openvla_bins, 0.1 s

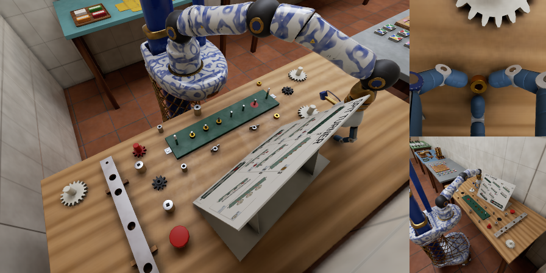R 441 -8 683, 5 57 82, 100 -5 -2, 29, tips 0 -22 133, 20 11 132, -20 12 133. Base. Camera 1423, -5 -57 -82

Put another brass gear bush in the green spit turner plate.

128 129 129 128 128 128 39 128 128 128 128 128 128 128 128 128 128 128 128
